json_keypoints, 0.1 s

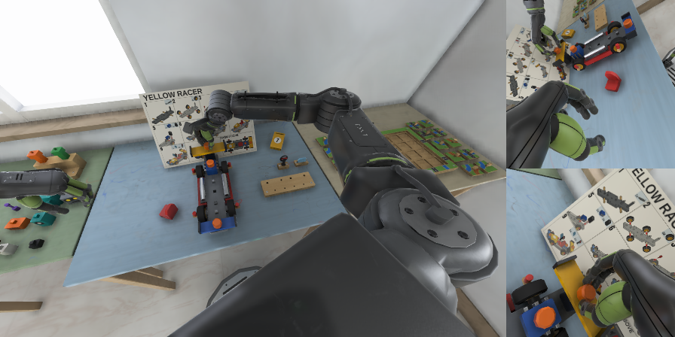R 581 -141 138, -1 1 -100, 96 28 -1, 21, tips 15 30 123, 24 66 125, 6 66 125, -10 42 56, -22 42 51. L 504 252 179, 0 1 -100, -2 100 1, 33, tips 16 -23 124, 24 -70 126, 6 -71 125, -10 -41 66, -21 -39 59. Base. Camera 87 -39 588, 53 -33 -78, -53 -85 0
{"right": {"points": [582.1, -142.4, 257.8, 561.1, -147.1, 138.0, 600.4, -135.7, 137.6], "thumb": [14.9, 30.1, 123.2], "index": [23.5, 65.7, 124.8], "middle": [6.1, 66.3, 124.6], "ring": [-9.7, 41.9, 56.2], "little": [-22.0, 41.9, 50.9]}, "left": {"points": [504.3, 251.0, 298.7, 503.8, 278.2, 178.8, 504.9, 225.5, 178.5], "thumb": [15.5, -22.9, 124.4], "index": [24.0, -70.3, 125.6], "middle": [5.9, -70.7, 125.5], "ring": [-9.8, -40.6, 65.8], "little": [-21.4, -39.3, 59.4]}, "base": [0.0, 0.0, 0.000]}

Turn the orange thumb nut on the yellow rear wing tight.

{"right": {"points": [581.9, -141.8, 255.7, 567.4, -139.4, 135.9, 593.2, -142.9, 135.5], "thumb": [15.9, 40.0, 120.5], "index": [22.5, 59.2, 123.1], "middle": [5.6, 60.9, 122.8], "ring": [-10.7, 42.9, 55.2], "little": [-21.6, 41.9, 50.8]}, "left": {"points": [504.0, 251.0, 298.8, 503.6, 278.0, 179.0, 504.7, 225.6, 178.6], "thumb": [15.6, -23.1, 124.4], "little": [-20.8, -39.4, 58.8]}, "base": [-0.1, 0.0, 0.000]}
